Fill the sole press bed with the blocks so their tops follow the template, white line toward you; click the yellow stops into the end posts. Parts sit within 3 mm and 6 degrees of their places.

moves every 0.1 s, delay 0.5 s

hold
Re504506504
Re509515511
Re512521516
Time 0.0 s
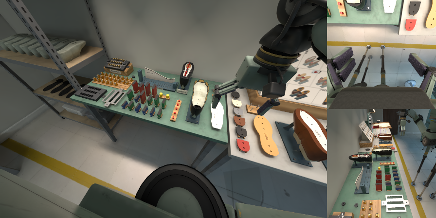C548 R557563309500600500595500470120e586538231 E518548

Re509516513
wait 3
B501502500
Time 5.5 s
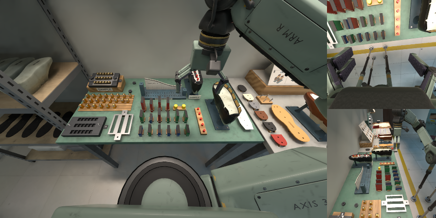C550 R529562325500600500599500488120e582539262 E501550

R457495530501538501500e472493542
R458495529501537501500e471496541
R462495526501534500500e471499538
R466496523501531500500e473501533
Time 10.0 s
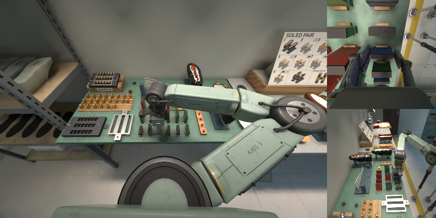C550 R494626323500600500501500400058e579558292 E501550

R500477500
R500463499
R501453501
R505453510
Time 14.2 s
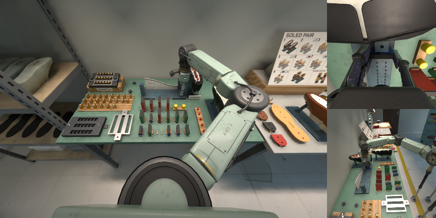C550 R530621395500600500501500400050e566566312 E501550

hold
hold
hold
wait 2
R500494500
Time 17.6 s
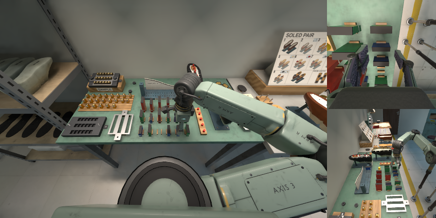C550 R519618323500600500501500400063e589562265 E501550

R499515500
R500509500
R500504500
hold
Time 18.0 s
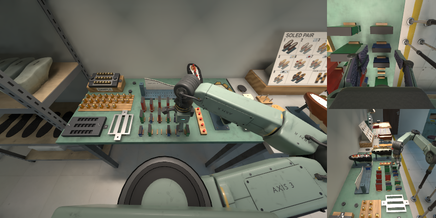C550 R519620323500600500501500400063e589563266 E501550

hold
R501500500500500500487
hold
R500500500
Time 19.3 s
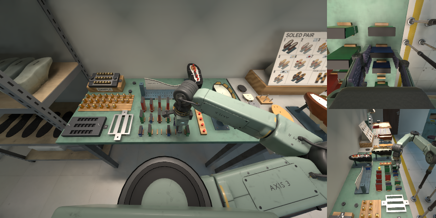C550 R519624323500600500501500400050e589565266 E501550

R503482545
R504491547
R504494550
R504497552
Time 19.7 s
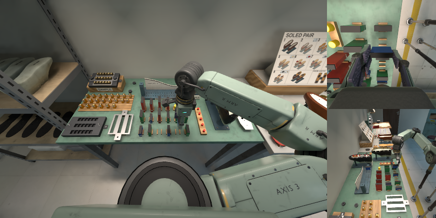C550 R520607325500600500501500400050e588556267 E501550

R504500551
R504503550
R504505551
R504507550
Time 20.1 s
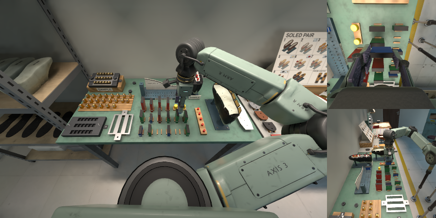C550 R521598343499600499501499400050e583552279 E501550

R504510549
R504515548
R504520544
R503526530
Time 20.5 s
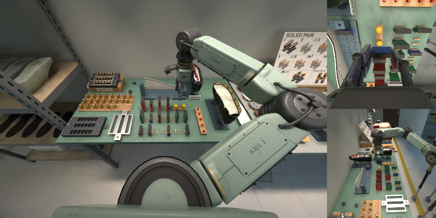C550 R522597365499600499501499400050e576552294 E501550

R502530515
R501524505
R500516501
R500508499
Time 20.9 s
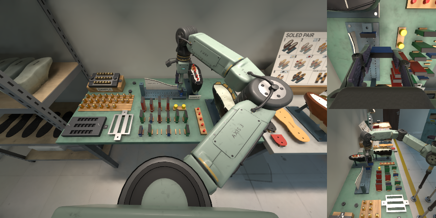C550 R524601386499600499501499400050e566554309 E501550

hold
R500500500
hold
hold
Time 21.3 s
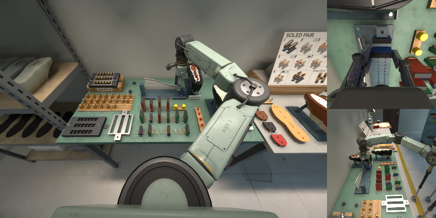C550 R524612395499600500501500400050e563560314 E501550

hold
R502503500
R504506500
R504509500
R502510499
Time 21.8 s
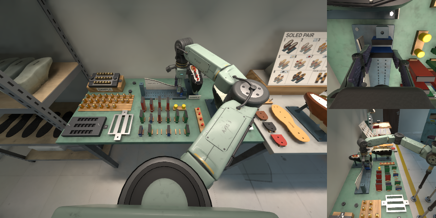C550 R524614395500600500501500400050e563561314 E501550

R501508499
R501507499
R501506500
R500506500
R500505500
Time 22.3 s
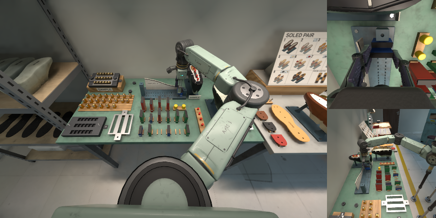C550 R525617395500600500501500400050e564562313 E501550

R500505500
hold
hold
hold
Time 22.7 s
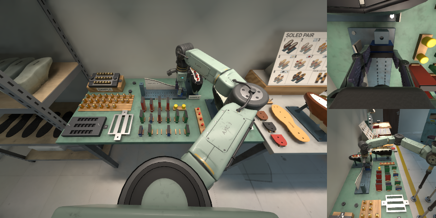C550 R526620395500600500501500400050e565564313 E501550

hold
R500500500500500500513
hold
hold
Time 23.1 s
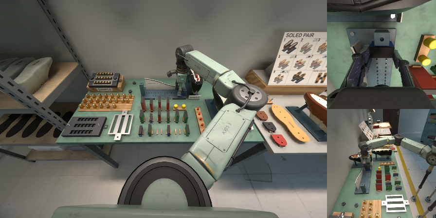C550 R526622395500600500501500400050e565565313 E501550

hold
hold
hold
R500494500
R500484500
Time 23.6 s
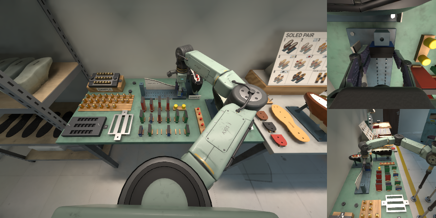C550 R526622395500600500501500400061e565565313 E501550

R499470500
R499456499
R492456490
R481466476
R473479465
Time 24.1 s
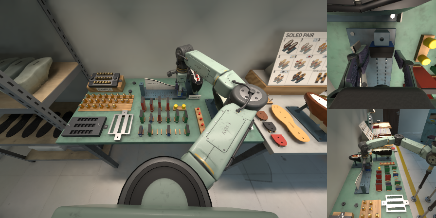C550 R526621395500600500501500400063e565564313 E501550

R468487459
R468494459
R466499457
R466501457
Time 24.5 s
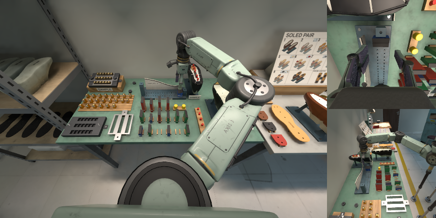C550 R524605393499600500501500400063e564556312 E501550

R468502459
R466503458
R466505458
R467506458
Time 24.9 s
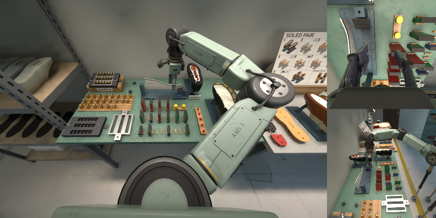C550 R512598376500600501501501400063e567551306 E501550

R467507458
R467508458
R467509460
R468512460
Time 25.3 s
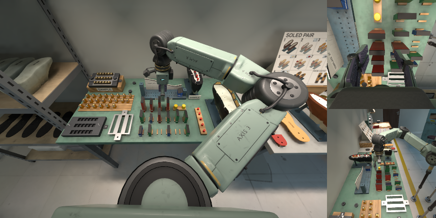C550 R497599358500600501501501400063e569548303 E501550

R468516459e483501518
R475523469e487519523
R488531486e493528519
R497530497
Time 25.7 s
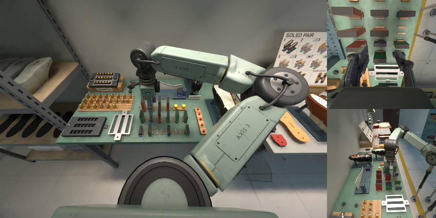C550 R483602339500600501501501400063e566546305 E501550

R500521499
R500512499
hold
hold
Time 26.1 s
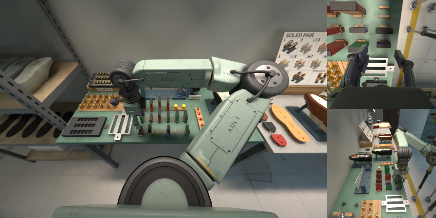C550 R470609323500600501501501400063e560547312 E501550

hold
hold
R499509501
R499518501500500500495
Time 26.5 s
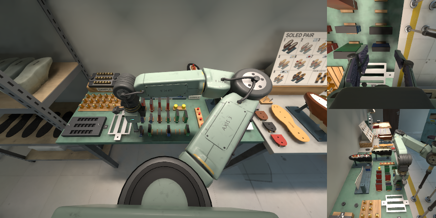C550 R470619322500600500501500400063e560553315 E501550

R499520501
R500516500
R500510500
R500504500
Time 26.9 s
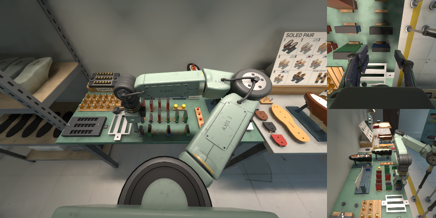C550 R470619322500600500501500400063e560553315 E501550

hold
hold
R500500500500500500487
hold
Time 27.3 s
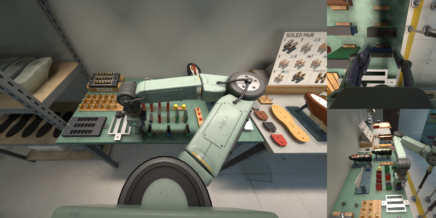C550 R469627323500600500501500400058e559556316 E501550

hold
hold
hold
hold
R500499500
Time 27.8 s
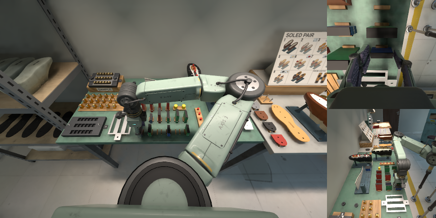C550 R469627323500600500501500400058e559557316 E501550

R500490500
R500478500
R500464500
R502455503
R510458514
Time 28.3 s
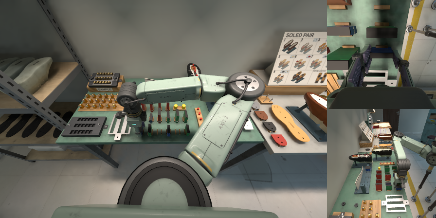C550 R469627323500600500501500400050e559557316 E501550

R519467526
R525476535
R527485539
R528490540
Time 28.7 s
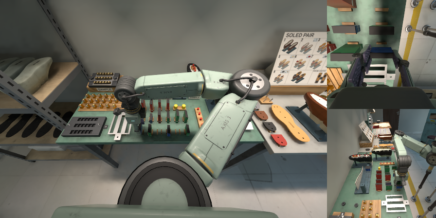C550 R469618323499600500501500400050e560553315 E501550

R529493541
R530495541
R530497542
R529500541
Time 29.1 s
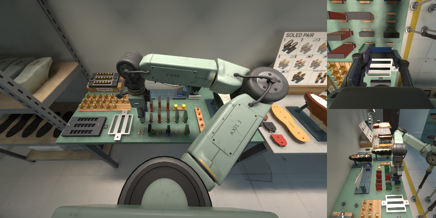C550 R476603333499600500501500400050e564549309 E501550

R529501541
R529502541
R529504541
R528507541
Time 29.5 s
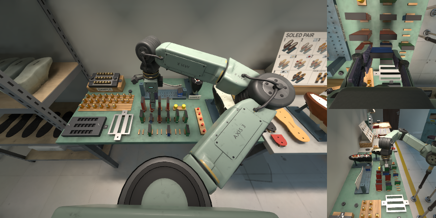C550 R489599350499600499501499400050e567552307 E501550

R528510540
R527514539
R526519538
R519524529
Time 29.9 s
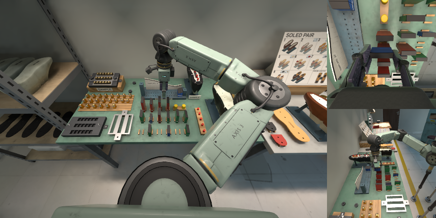C550 R502599369499600499501499400050e567554308 E501550

R512527518
R505523509
R501515502
R499507500
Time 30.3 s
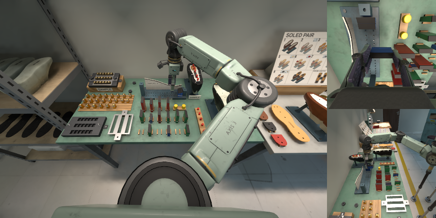C550 R514603386499600499501499400050e564558312 E501550

hold
hold
hold
R502503500
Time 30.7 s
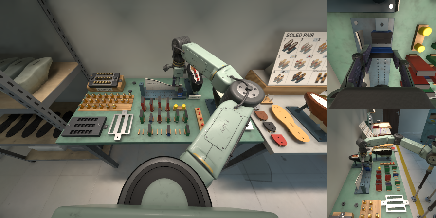C550 R520614395499600500501500400050e562563315 E501550

R503506500
R503509500
R502510499
R501508499
R501506500
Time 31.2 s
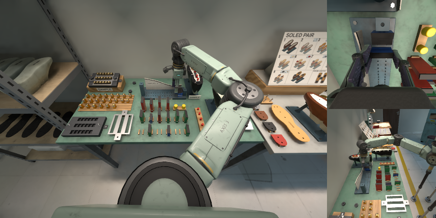C550 R520616395500600500501500400050e562564315 E501550

R500506500
R500506500
R500506500
R500505500
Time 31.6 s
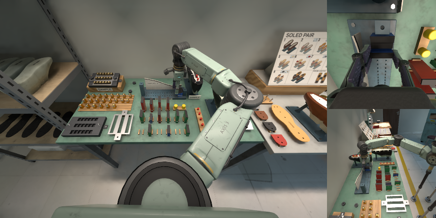C550 R521619395500600500501500400050e563566315 E501550

hold
hold
hold
hold
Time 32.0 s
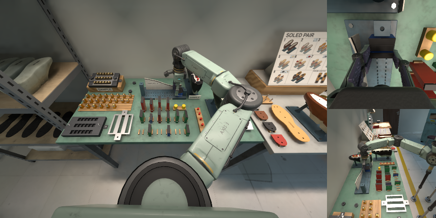C550 R521622395500600500501500400050e563567315 E501550

R500501500
hold
hold
R500501500500500500513
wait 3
R500500500
hold
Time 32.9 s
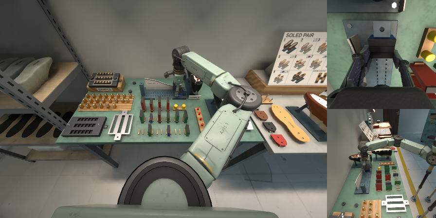C550 R522623395500600500501500400050e564568315 E501550

R500494500
R500483500
R499469499
R499456499
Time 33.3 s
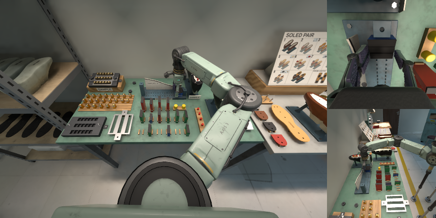C550 R522624395500600500501500400063e564568315 E501550

R493452491
R483460478
R474471467
R469480460e507491490
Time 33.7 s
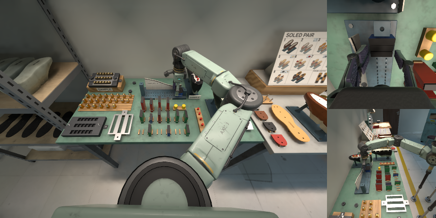C550 R522620394500600500501500400063e563566315 E501550

R467488457
R467495458
R466499457
R466502457
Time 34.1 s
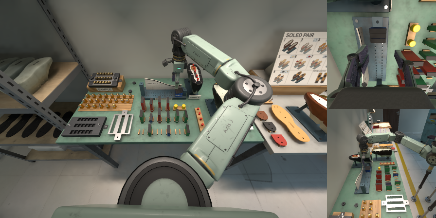C550 R518602390500600500501500400063e563557313 E501550

R467507457
R467511457
R470519461
R473530466
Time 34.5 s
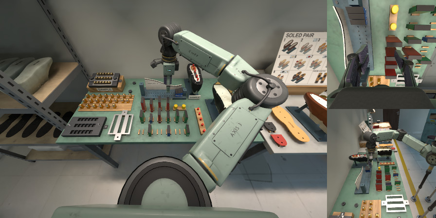C550 R504596372500600501501501400063e566553308 E501550

R481537477
R491539489
R498533497
R500522500
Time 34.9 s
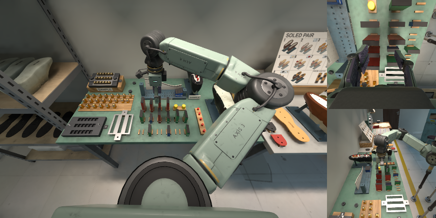C550 R490598353500600501501501400063e566551307 E501550

R499512500
hold
R500501500
hold
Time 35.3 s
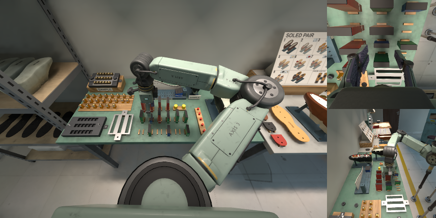C550 R482613343500600500501500400063e566556310 E501550

hold
R501509500
R501519500500500500495
R500521501
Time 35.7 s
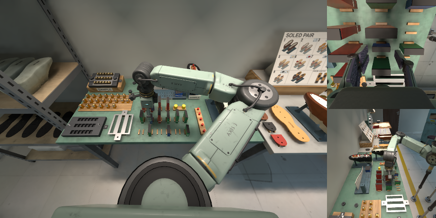C550 R482619343500600500501500400063e566559311 E501550

R499516501
R500510500
R500505500
hold
R500500500
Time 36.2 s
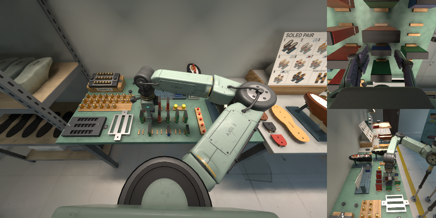C550 R482624343500600500501500400059e566561311 E501550

R500500500500500500488
hold
hold
hold
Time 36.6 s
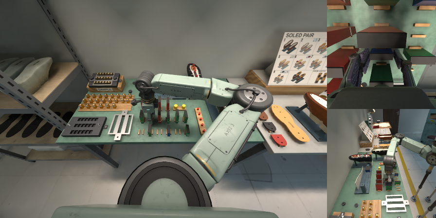C550 R482628343500600500501500400058e566563311 E501550

hold
hold
R500498500
R500489500
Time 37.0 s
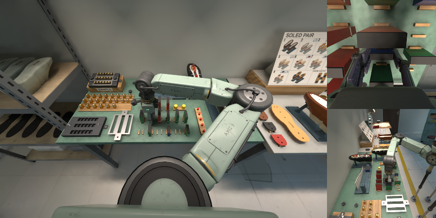C550 R482628343500600500501500400052e566563311 E501550

R500477500
R500463500
R501453500
R503449504
R507454510
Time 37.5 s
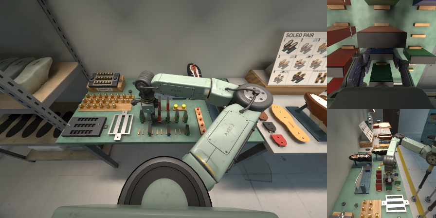C550 R482628343500600500501500400050e566563311 E501550

R515465523
R523480534
R528491541
R529499543
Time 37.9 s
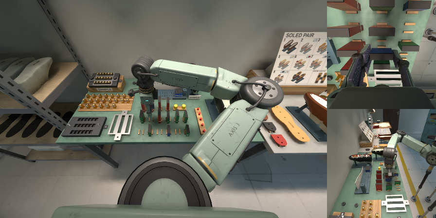C550 R482611343500600500501500400050e566556310 E501550

R530504544
R529509542
R529513542
R528516541
